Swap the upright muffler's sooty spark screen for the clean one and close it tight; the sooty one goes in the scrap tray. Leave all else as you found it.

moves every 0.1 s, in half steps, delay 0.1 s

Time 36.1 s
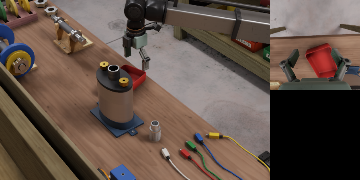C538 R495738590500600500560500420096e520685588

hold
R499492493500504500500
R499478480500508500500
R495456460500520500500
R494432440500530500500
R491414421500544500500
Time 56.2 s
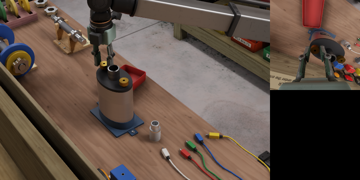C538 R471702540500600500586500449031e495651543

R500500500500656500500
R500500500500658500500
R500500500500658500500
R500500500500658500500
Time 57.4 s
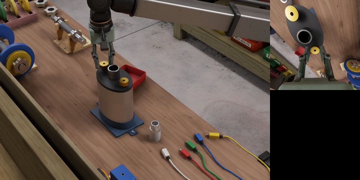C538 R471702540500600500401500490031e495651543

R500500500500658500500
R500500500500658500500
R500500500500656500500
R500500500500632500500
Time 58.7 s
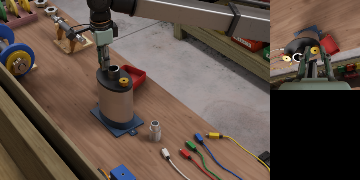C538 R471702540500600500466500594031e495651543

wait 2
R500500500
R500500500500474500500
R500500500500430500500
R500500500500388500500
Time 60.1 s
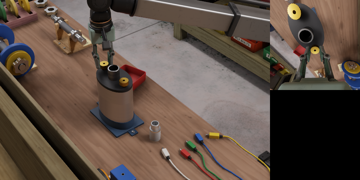C538 R471701540500600500407500464028e495651543

R500500500500342500500
R500500500500342500500
R500500500500342500500
R500500500500342500500
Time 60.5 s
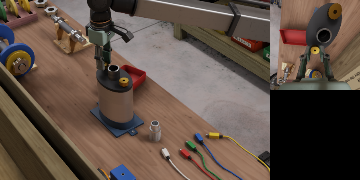C538 R471701540500600500464500407028e495651543

R500500500500342500500
R501500502500342500500
R501500502500344500500
R501500502500344500500
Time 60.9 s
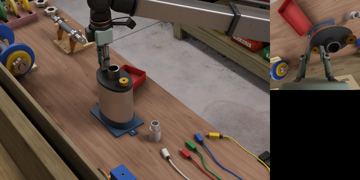C538 R471701540500600500545500411028e495651543

R501498502500342500500
R501498502502342499500
R501498502502342499500
R501498502500342500500
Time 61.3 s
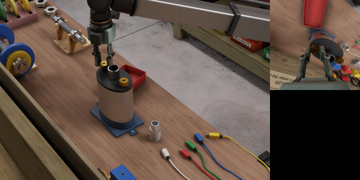C538 R471701540500600500597500474028e495651544

R501498502500342500500
R501498502500342500500
R500498500500344500500
R500498500500344500500
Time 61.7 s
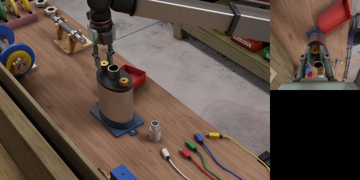C538 R471701540500600500584500554028e495651544

R500498500500342500500
R500498500500368500500
R500498500500412500500
hold
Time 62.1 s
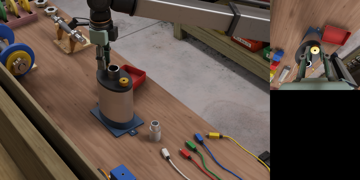C538 R471701540500600500522500598028e495651544

R500498500500482500500
hold
hold
hold
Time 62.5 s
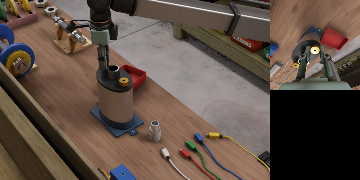C538 R471701540500600500509500600028e495651544

hold
R500498500500500500510
R500498500500500500504
R500498500500524500500
R500500500500566500500
R500502500500608500500
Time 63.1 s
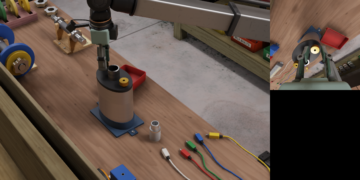C538 R471701540500600500514500599035e495651543

R500502500500634500500
R500500500500646500500
R500500500500650500500
R500500500500650500500
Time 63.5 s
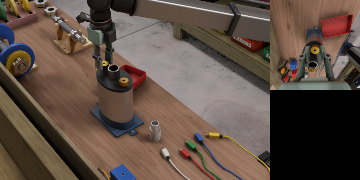C538 R471701540500600500574500568032e495651544

R500500500500650500500
R500500500500652500500
R500500500500652500500
R500500500500652500500
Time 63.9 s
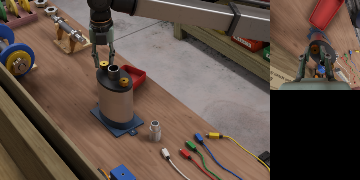C538 R471701540500600500600500494032e495651544

R500500500500652500500
R500500500500652500500
R500500500500652500500
R500500500500650500500
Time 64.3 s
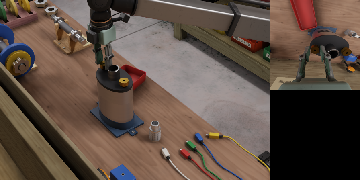C538 R471701540500600500565500424032e495651544

R500500500500650500500
R500500500500626500500
R500500500499584498500
R500500500499544498500
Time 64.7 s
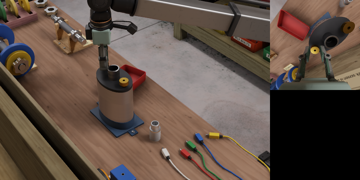C538 R471701540500600500496500400032e495651543

hold
R500500500500506500500
hold
hold
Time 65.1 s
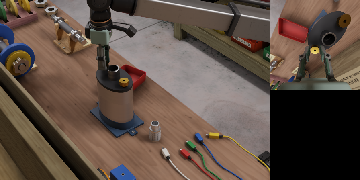C538 R471701540500600500483500401032e495651544

hold
R500500500500500500491
hold
hold
hold
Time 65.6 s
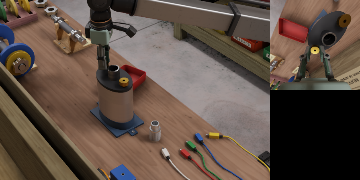C538 R471701540500600500483500401028e495651543

R500500500500474500500
R500500500500430500500
R500500500500388500500
R500500500500360500500
R500500500500350500500
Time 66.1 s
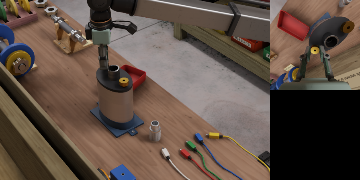C538 R471701540500600500510500401028e495651544

R500500500500344500500
R500500500500344500500
R500498500500342500500
R500498500500342500500
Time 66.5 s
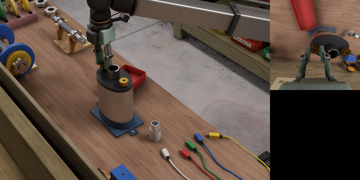C538 R471701540500600500572500431028e495651544

R500498500500342500500
R500498500500342500500
R500498500500342500500
R500498500500342500500
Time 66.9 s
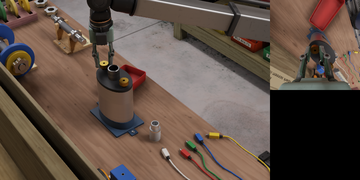C538 R471701540500600500598500517028e495651543

R500498500500342500500
R500498500500360500500
R500496500500388500500
R500494500500416500500
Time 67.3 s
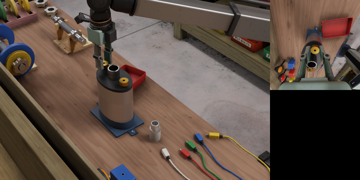C538 R471701540500600500554500584028e495651543

R500492500500434500500
R500490500500450500500
hold
R500490500500484500500
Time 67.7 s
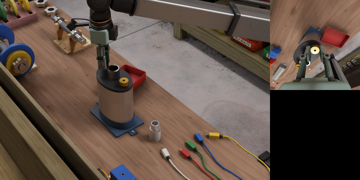C538 R471701540500600500516500599028e495651543

hold
hold
hold
hold
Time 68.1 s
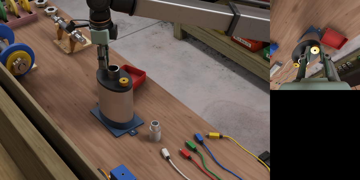C538 R471701540501600500509500600028e495651543

R501494502498500501510
R501498502498508501504
R501500502500546500500
R500500500500592500500
R500506500500628500500
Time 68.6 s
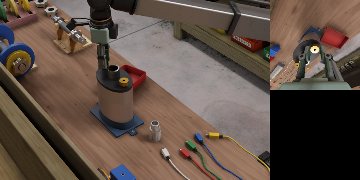C538 R471700541500600500520500598032e495650544

R500504500500646500500
R503502500500652500500
R500500500500654500500
R500502500500656500500
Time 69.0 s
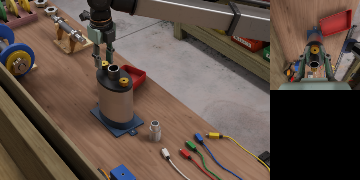C538 R471701541500600500581500558032e495651544

R500500500500656500500
R500502500500656500500
R500500500500656500500
R500500500500656500500
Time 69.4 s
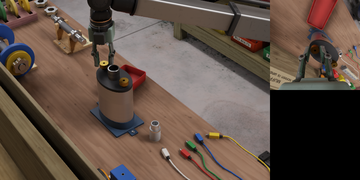C538 R471701541500600500598500479032e495651544

R500500500500656500500
R500500500499656498500
R500502500499648498500
R500502500500610500500
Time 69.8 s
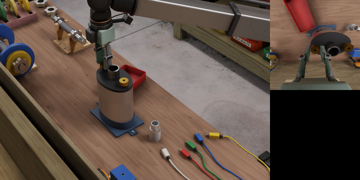C538 R471701540500600500551500414032e495651544

R500500500500566500500
hold
hold
R500500500
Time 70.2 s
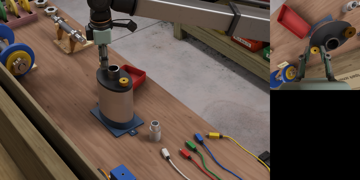C538 R471701540500600500515500401032e495651544

hold
R500500500500500500491
hold
hold
hold
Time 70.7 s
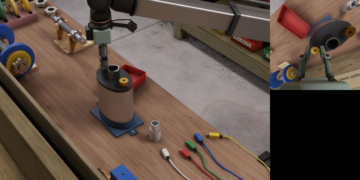C538 R471701540500600500515500401027e495651544

R500500500500492500500
R500500500500458500500
R500500500500418500500
R500500500500386500500
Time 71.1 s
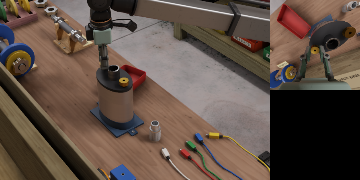C538 R471701540500600500520500402027e495651544

R500500500500370500500
R500500500500364500500
R500500500500360500500
R500500500500360500500
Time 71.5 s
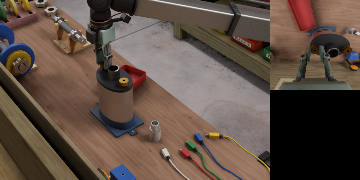C538 R471701540500600500574500432027e495651544

R500498500500360500500
R500498500500360500500
R500498500500360500500
R500498500500360500500
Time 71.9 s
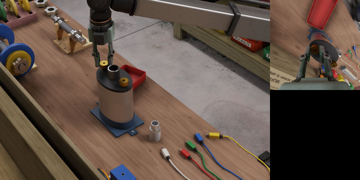C538 R471701540500600500600500491027e495651544

R500500500500360500500
R500500500500360500500
R500500500500364500500
R500498500500384500500
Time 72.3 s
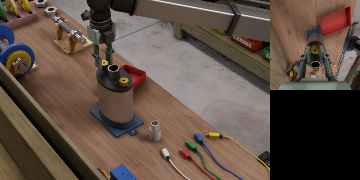C538 R471701540500600500573500568027e495651543

R500496500500408500500
R500494500500430500500
R500492500500442500500
R500494500500460500500
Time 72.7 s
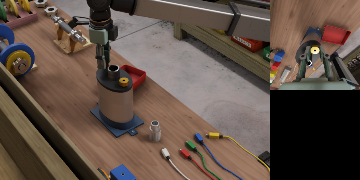C538 R471700540500600500526500596027e495650543

hold
hold
hold
hold
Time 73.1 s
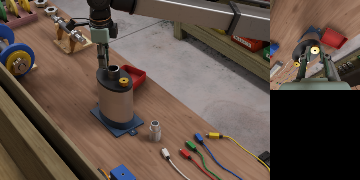C538 R471700540500600500510500600027e495650543

hold
R501486502500504500500
R500472506500510500500
R500470521500522500500
R498478541500538500500
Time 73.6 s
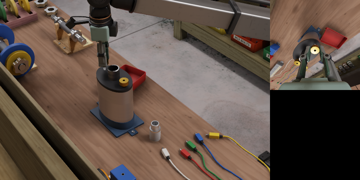C538 R471698541500600500512500599027e495648544

R498498565500564500500
R497516584500586500500
R497532592500606500500
R497540595500618500500
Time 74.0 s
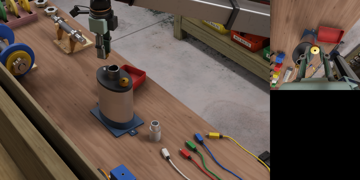C538 R471697550500600500544500590027e495647551

R497546592500624500500
R497548589501628502500
R499550585501630502500
R498550581501630502500
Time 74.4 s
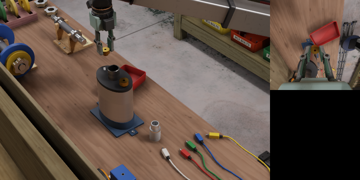C538 R471704565500600500590500544027e495653564

R498550578500630500500
R497552576500630500500
R497556576500630500500
R498558575500630500500
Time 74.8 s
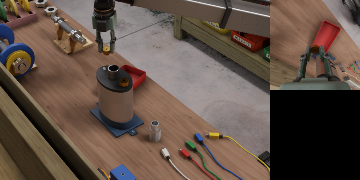C538 R470712577500600500597500477027e495660575

R498560575500630500500
R498566575500630500500
R497574574500628500500
R497580574500628500500
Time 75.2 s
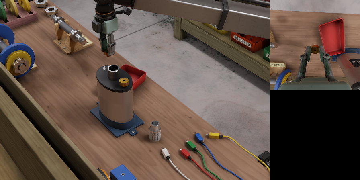C538 R470722588500600500560500420027e495668585

R498590565500618500500
R498592554500604500500
R499582535500574500500
R500566518500546500500
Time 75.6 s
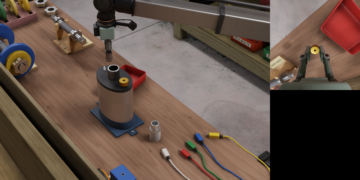C538 R470735598500600500503500400027e494680595

R501540507
hold
hold
R500502500
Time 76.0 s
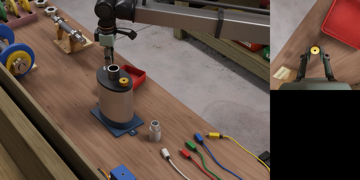C538 R470742600500600500489500401027e495688597

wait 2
R500502500
R500506500
R500510500
R500514500
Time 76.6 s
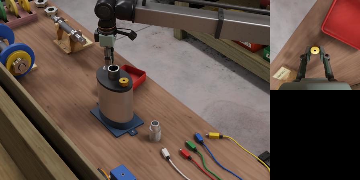C538 R470743600500600500489500401027e495688597

R500514500
R500514500
R500514500
R500500500
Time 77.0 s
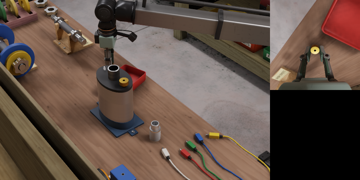C538 R470744600500600500489500401027e495690597

hold
hold
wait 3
R500500500500500500510
R500500500500500500508
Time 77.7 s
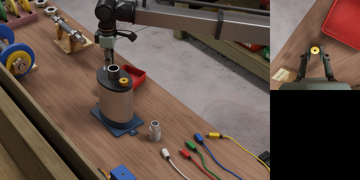C538 R470744600500600500489500401027e495690597

hold
hold
R500494500
R500480500
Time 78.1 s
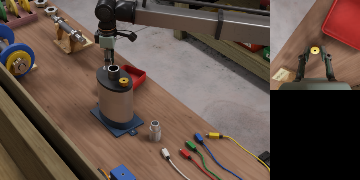C538 R470744600500600500489500401035e495690597

R502466496500504500500
R503454485500512500500
R507444468500526500500
R512434446500544500500
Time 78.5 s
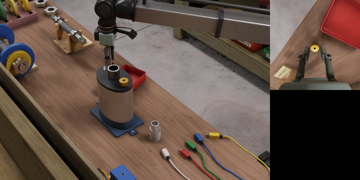C538 R470740599500600500487500401035e495686597

R517422425500564500500
R522410408500582500500
R525406397500596500500
R525406390500608500500
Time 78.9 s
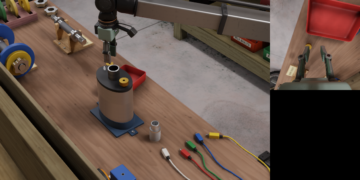C538 R472729590500600500459500409035e497676588

R526406386500616500500
R527408383500622500500
R528410382499626498500
R528414382500628500500
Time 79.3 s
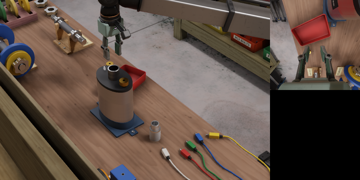C538 R476714572500600500415500447035e500663572

R528416379500628500500
R528418379500628500500
R530420375498624501500
R529426373498620501500
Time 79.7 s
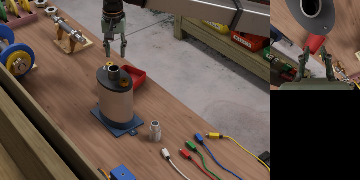C538 R480701554500600501401500512035e504651555

R530434372500614500500
R530448372499602498500
R527466383499588498500
R524490401500570500500
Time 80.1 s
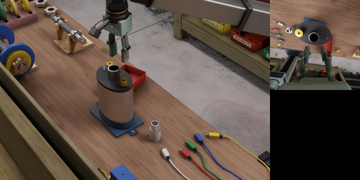C538 R484690534500600501426500567035e507641537

R517514425500554500500
R510534453500538500500
R505538475498524501500
R502528490498514501500
